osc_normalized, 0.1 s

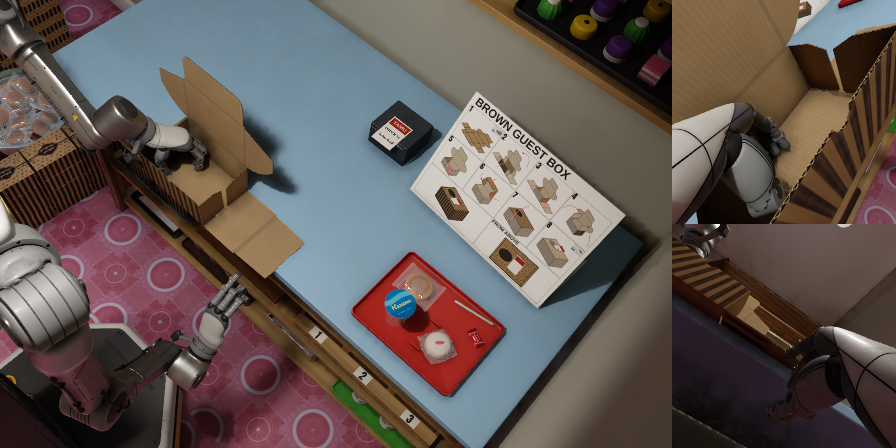R 448 -222 707, 100 5 0, 0 1 100, 45, tips 15 30 137, 26 114 134, 5 68 126, -12 50 114. L 542 77 818, -1 -6 -100, -89 46 -2, 54, tips 13 -16 134, 25 -86 135, 7 -86 135, -11 -86 131. Base. Camera 14 -765 2213, 42 29 -86, 67 -73 8

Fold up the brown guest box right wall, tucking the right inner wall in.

[0.000, 0.000, 0.000, 0.000, 0.000, 0.000, -0.92, -0.003, -0.039, -0.013, 0.000, 0.000, 0.000, 0.001, 0.006, -0.004, 0.002, 0.037, -0.010, 0.000, 0.000, 0.000, 0.000, 0.000, 0.000, -0.01, 0.000, 0.000, 0.000, 0.000, 0.000, 0.000, 0.000, 0.000, 0.000, 0.000, 0.000, 0.000, 0.000, 0.000, 0.000]
